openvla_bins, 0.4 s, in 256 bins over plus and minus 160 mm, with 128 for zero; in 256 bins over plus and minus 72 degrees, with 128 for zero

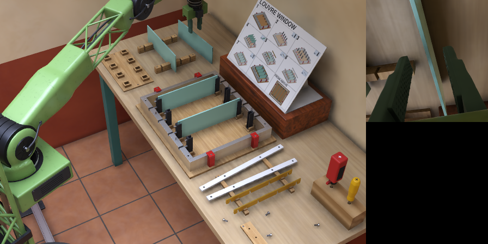R 56 -433 2483, 1 73 69, 83 -39 40, 40. Base. Camera 1493, -1 -73 -69

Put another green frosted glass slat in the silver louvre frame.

129 134 134 128 128 128 58 128 128 128
